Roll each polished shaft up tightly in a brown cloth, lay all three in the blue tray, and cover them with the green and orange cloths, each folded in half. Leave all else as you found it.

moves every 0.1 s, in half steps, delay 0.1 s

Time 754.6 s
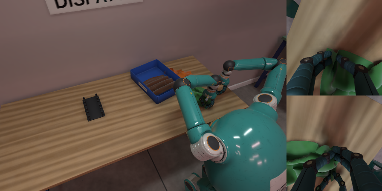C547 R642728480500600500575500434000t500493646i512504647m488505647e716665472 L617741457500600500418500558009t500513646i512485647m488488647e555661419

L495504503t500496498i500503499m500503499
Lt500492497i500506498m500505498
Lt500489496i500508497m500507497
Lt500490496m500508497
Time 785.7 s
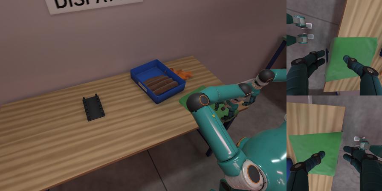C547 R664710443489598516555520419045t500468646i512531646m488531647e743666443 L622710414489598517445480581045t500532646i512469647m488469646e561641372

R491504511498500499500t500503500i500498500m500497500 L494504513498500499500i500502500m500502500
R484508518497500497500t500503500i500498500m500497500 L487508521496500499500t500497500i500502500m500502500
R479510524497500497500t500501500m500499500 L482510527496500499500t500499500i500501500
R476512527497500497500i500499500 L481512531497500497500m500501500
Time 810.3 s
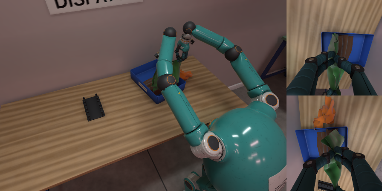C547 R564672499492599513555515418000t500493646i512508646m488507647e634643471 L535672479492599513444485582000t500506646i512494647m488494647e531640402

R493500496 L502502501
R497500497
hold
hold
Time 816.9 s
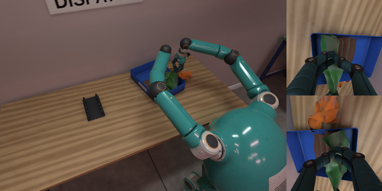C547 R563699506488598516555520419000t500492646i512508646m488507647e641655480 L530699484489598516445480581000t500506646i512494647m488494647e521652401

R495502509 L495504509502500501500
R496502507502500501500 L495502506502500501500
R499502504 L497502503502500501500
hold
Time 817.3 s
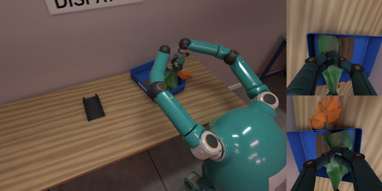C547 R562699508488598518555522419000t500492646i512508646m488507647e640655480 L528700486488598518445479581000t500506646i512494647m488494647e522653402

R500500500
hold
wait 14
R497502503 L497502503
R498506506502500501500 L495504506502500501500
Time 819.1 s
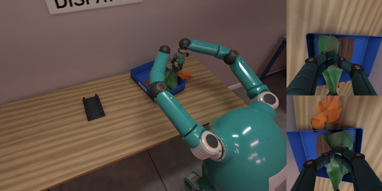C547 R561699508488598518555522419000t500492646i512508646m488507647e640656480 L528700486488598518445478581000t500506646i512494647m488494647e522653402

R495510509 L493508508
R495510512502500501500 L492510509503500503500
R494512513503500503500 L491512511
R494514513503500503500 L489512512504500501500
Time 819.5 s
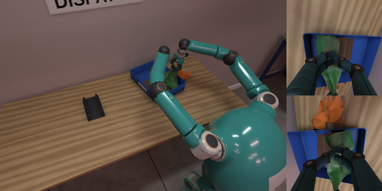C547 R560701511487597519555523420000t500492646i512508646m488507647e639657480 L527702487487597520445476580000t500506646i512494647m488494647e522654403

R492514515504500501500 L488514514504500501500
R491514516506500502500 L488516514505500504500
R490516518505500504500 L488518514505500504500
R493520517505500504500 L487520515505500504500
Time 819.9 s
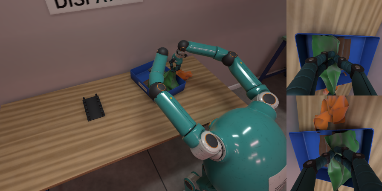C547 R559704514485596522554527420000t500492646i512508646m488507647e638659480 L524705490485596522446473580000t500506646i512494647m488494647e522656403

R491522519 L485520517
R490520520503500503500 L487522518503500503500
R490520520505500504500 L486522519506500502500
R490522520506500502500 L484522518506500502500
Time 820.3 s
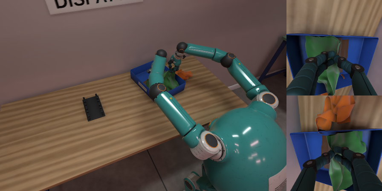C547 R557708518483596524554530421000t500492646i512507646m488507647e637661481 L522709494483596524447470579000t500506646i512494647m488494647e523659405

R490524520506500502500 L485522517505500504500
R488522519505500504500 L485524517505500504500
R489522522505500504500 L486522519506500502500
R489522522506500505500 L486522519506500502500
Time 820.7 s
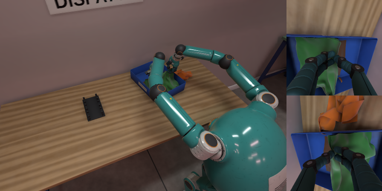C547 R555713522481594528553534422000t500492646i512507646m488507647e636665481 L518714497481594528447466578000t500506646i512494647m488494647e523662406

R487522521506500505500 L483522520506500505500
R490520520506500502500 L486522519506500505500
R488520519506500502500 L487520518505498504500
R488520519505500504500 L486520519505498504500
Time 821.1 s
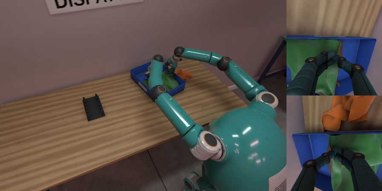C547 R552718528478592532552539424000t500492646i512507646m488507647e633669480 L515719502478592532448461576000t500506646i512494647m488494647e525666409

R487518521505500504500 L486518519506500502500
R488516519506500502500 L487518518506500502500
R488516516506500502500 L487516515505500504500
R490516518503500503500 L488514516
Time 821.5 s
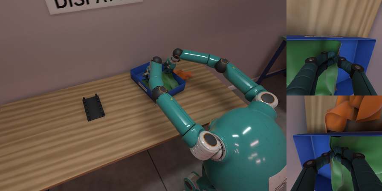C547 R549722531477591535551542425000t500492646i512507646m488507647e631671479 L512722506477591535449458575000t500506646i512494647m488494647e526669410

R490512518503500503500 L490512518503500503500
R490510515503500503500 L491512516
R491510513503500503500 L491512513503500503500
R491510511 L492510512
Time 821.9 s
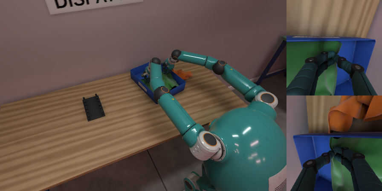C547 R547725535475589537550545426000t500492646i512507646m488507647e627674478 L510725510475590537450456574000t500506646i512494647m488494647e530672413

R492508509502500501500 L492508509502500501500
R493506508 L495504506
L499502504
hold
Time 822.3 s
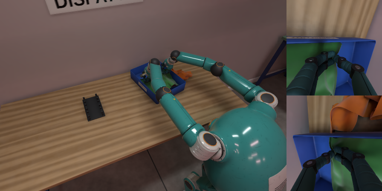C547 R545727537474589538550546426000t500492646i512507646m488507647e624676476 L508727512474589538450454574000t500506646i512494647m488494647e533674415

hold
hold
hold
R499498502t500507497i500496498m500496498 Lt500492496i500505497m500505497
Rt500497499i500505500m500505500 L499498502t500504498i500495499m500495499
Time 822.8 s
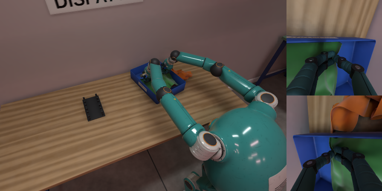C547 R545726537474589538550546426000t500492646i512507646m488507647e624676476 L508727512474589538450454573000t500506646i512494647m488494647e533674415

R499496502t500485500i500515500m500515500 L499496502t500517500i500484500m500484500
R499496502t500480500i500518500m500518500 L499496502t500521500i500481500m500481500
R499496502m500515500 L500496503i500484501m500484501
R499496502 L500496503i500491500
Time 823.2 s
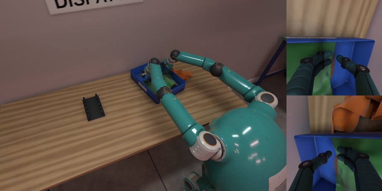C547 R545726538474589538550546426026t500478646i512521646m488520647e623676475 L508726512474589538450454573025t500522646i512480647m488480646e534674416

R499496502t500497500
R499496502 L500496500
R499496502 L499496502
R500496500 L499496502
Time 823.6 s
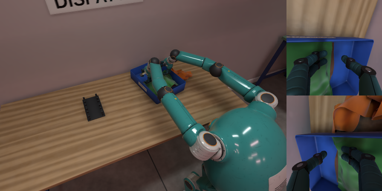C547 R545725538474589538550546426036t500473645i512526646m488526646e622676475 L508726512474589538450454574035t500527646i512474647m488474647e535674416

R500496500 L500496500
R500496503 L499496502
hold
hold
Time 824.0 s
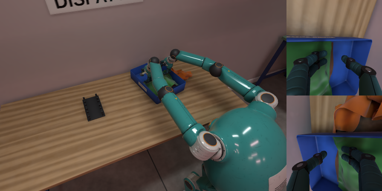C547 R545724538474589538550546426036t500473645i512526646m488526646e622675474 L508725513474589538450454573036t500527646i512474647m488474647e536674417

hold
R500490500 L501490498
R500478500 L501480498
R501468498498500499500 L500468500
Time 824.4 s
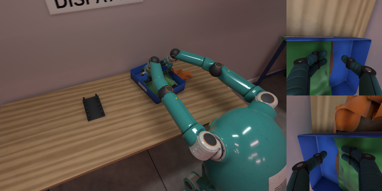C547 R545722538474589538550546426036t500473645i512526646m488526646e622674474 L508723513474589538450454573036t500527646i512474647m488474647e536673417

R500464497 L501464498498500499500
R500458497498500499500 L503458497497500497500
R501454496497500497500 L504454495497500497500
R504448493497500497500 L507450492497500497500e543484514
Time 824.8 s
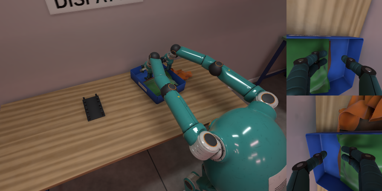C547 R545713538475590536550544426036t500473645i512526646m488526646e618670470 L508714512475590536449456574036t500527646i512474647m488474647e541670419

R506444487497500497500 L509444489497500497500e539478510
R510442485495500496500 L515444483495500496500e507468495
R512442481495500496500 L516440482494500498500e489462488
R508440475495500496500 L514440481496500499500e513466498
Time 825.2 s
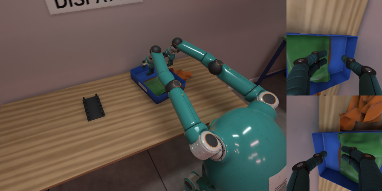C547 R547701534477591533552541425036t500473645i512526646m488526646e616663467 L511701509477591534448459575036t500527646i512474647m488474647e544663419

R514442478495502496500 L519444482495500496500
R516442476 L523442480495500496500e499466489
R517446478495500496500 L517446478494500498500e494468489
R518448476495500496500 L517448478494500498500e512472495
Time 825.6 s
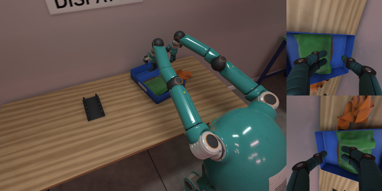C547 R550688529479593531552537423036t500473645i512526646m488526646e618656466 L515689505479593531448463577036t500527646i512474647m488474647e546656417

R517450472494500498500 L520448477495500496500e515472492
R521456479 L520454477495500496500e489470485
R520460477497500497500 L520458477e479466481
R519466479495500496500e515472498 L516466479497500497500
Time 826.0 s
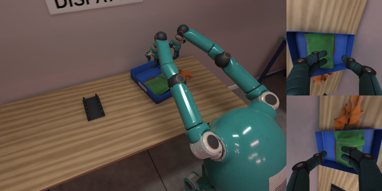C547 R554678524481594528553534422036t500473645i512526646m488526646e623650468 L519679500481594528447466578036t500527646i512474647m488474647e545649415

R514470481e511476496 L513472479497500497500
R513470485498500499500 L513472482
R512486486497500497500 L512484486497502497500
R507492495 L505490494
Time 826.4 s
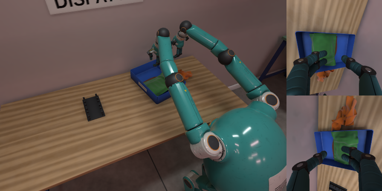C547 R557673520482595526553532422036t500473645i512526646m488526646e625646468 L522674496482595527447468578036t500527646i512474647m488474647e542645411

R501496498
L500500500
hold
hold
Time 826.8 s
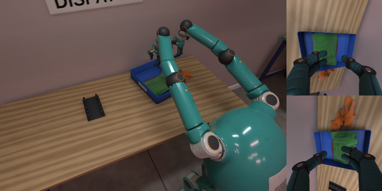C547 R557672520483595526554531422036t500473645i512526646m488526646e625646467 L522673496483595526447469579036t500527646i512474647m488474647e543645412

B508504497
B522511493
B535518490
B540520489
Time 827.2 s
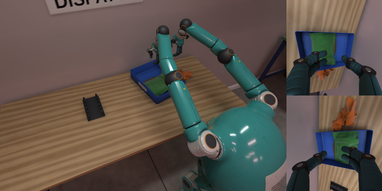C547 R553672525483595527552532421036t500473645i512526646m488526646e619646472 L518672502483595527448468580036t500527646i512474647m488474647e536645418

B534517490
B521511493
hold
hold
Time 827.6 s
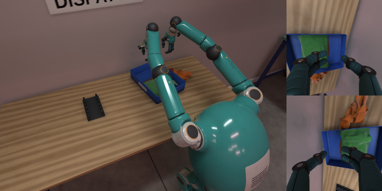C547 R545673533484595526551531420036t500473645i512526646m488526646e611646478 L509674511484595526450469581036t500527646i512474647m488474647e527645426

hold
hold
hold
hold
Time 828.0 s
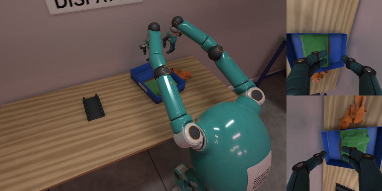C547 R546673533484595527551531420036t500473645i512526646m488526646e612646478 L510673510484595527450469581036t500527646i512474647m488474647e528645425

hold
hold
hold
hold
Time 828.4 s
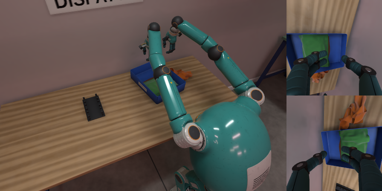C547 R546672533484595527551531420036t500473645i512526646m488526646e612646478 L510673510484595527450469581036t500527646i512474647m488474647e528645425

R504500501t500492500i500508500m500508500 L503500500
R513500503t500488500i500512500m500512500 L507500498
R522502509498500499500 L513502498498500499500
R530504511 L517504496
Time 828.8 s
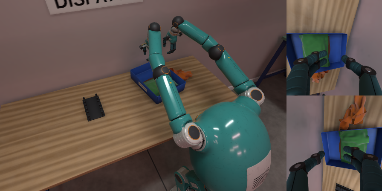C547 R549672533484595526551531420055t500463646i512535646m488535647e615646479 L511673509484595526450469581036t500527646i512474647m488474647e527645425

R538506512496498499500 L522504496497500497500
R546508517494498498500 L527504494496498499500
R552510519 L534506495494498498500
R557512521497498497500 L535508494
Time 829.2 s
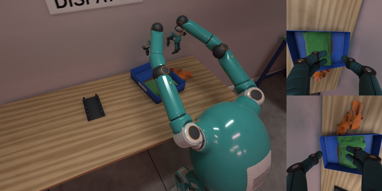C547 R556674536485596524552528419059t500461645i512537646m488537646e621647483 L516674509485596524449472581036t500527646i512474647m488474647e527644424

R561516522494498498500 L539508492495500496500
R561518522493498496500 L540506490494498495500
R563520526493498496500 L542508492493498496500
R564522527494498498500e548506515 L542508492494500498500
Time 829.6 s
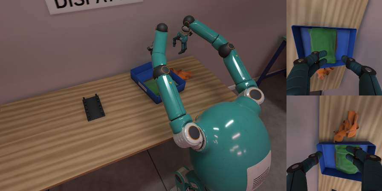C547 R571678542487597520554524419060t500461645i512537646m488537646e635649490 L526676506488597520447477581036t500527646i512474647m488474647e528644424

R564524527495498496500 L543508490495500496500
R561524527495500496500 L542506492495498496500
R558526527494500495500 L542508492493498496500
R557528529493500496500 L542508492493500496500
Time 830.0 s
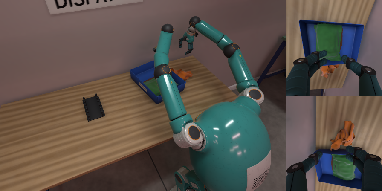C547 R585683548489598516555519419060t500461645i512537646m488537646e644652492 L535678504490598516446481582036t500527646i512474647m488474647e530644425

R553530528494500498500 L539508492495500496500
R548530524495500496500 L535506494495498496500
R542530521495500496500 L532506494
R538530520497500497500 L529506494496500499500
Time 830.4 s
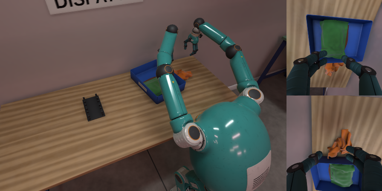C547 R596690553492599512555514418060t500461645i512537646m488537646e649655494 L543680503492599512445485582036t500527646i512474647m488474647e532644426

R531526516497500497500 L524504494496500499500
R523520513 L520504496497500497500
R516514509498500499500 L514502496
R510508506498500499500 L507502498498500499500
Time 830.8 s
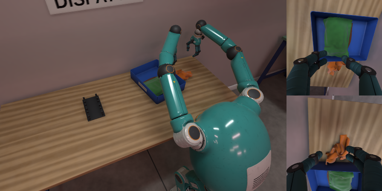C547 R601694556493599510556513418060t500461645i512537646m488537646e651658495 L547680502493599510445488582036t500527646i512474647m488474647e533644426

R505504504
hold
L500500500
hold
R498500499t500504500i500496500m500496500
R493502499t500512500i500488500m500488500
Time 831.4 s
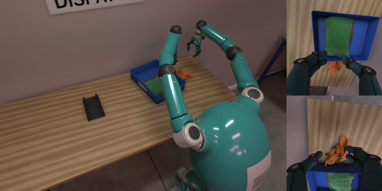C547 R602695556493599510556512418059t500461645i512537646m488537646e650658495 L548680502493599510444488582036t500527646i512474647m488474647e534644427

R489504501t500512500
R482506500500502503500t500512500i500488500m500488500
R474506499500504503500t500503500i500499500m500498500
R469510496500504503500t500506498i500496499m500496499e484500497
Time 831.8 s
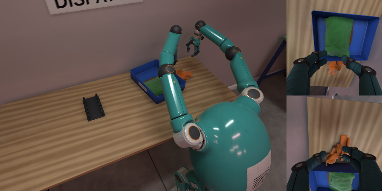C547 R599696556492599510555512417034t500474646i512525646m488525647e648659495 L548680502493599510444488582036t500527646i512474647m488474647e534644427

R463512497502504504500t500501500i500500501m500499500e479498500
R457514497502504504500t500504499i500497500m500497499
R454518497502506504500t500501501m500498501
R454522497500506506500t500501500m500499500 L500502500
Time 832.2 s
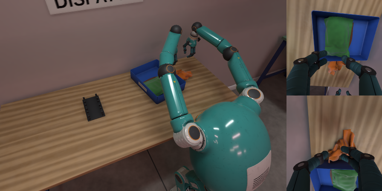C547 R590698556490599511552514416030t500477645i512524647m488523646e642660495 L548680502493599510444488582036t500527646i512474647m488474647e534644427

R456524496500506506500t500504499i500496499m500497499
R454526494502506507500t500501500i500499500m500499500
R454528494502506507500t500504499i500497499m500497499
R457530494500506506500t500499501i500500501m500501501
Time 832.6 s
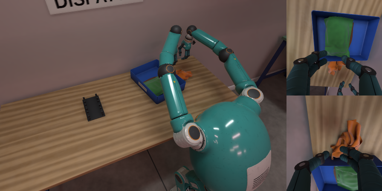C547 R581703555487598512547516414025t500479645i512521646m488521646e639662495 L548681502493599510444488582036t500527646i512474647m488474647e533644427

R458532493502506504500t500498501m500500501
R460532494500504503500m500501501
R463534494497500503500
R466536494
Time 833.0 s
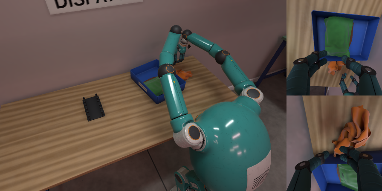C547 R572710554484598513543518412026t500478645i512521647m488522647e633666494 L548681502493599510444488582036t500527646i512474647m488474647e533644427

R468536493496500502500
R473534495
R478532494499500502500
R483528495499500502500
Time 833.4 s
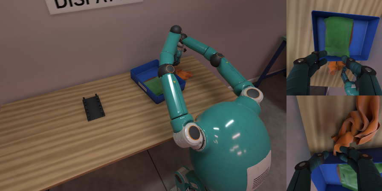C547 R565719552483598510543516411027t500478646i512521647m488522647e625671493 L548681502493599510444488582036t500527646i512474647m488474647e533644427

R486524498
R487518497
R491512498
hold
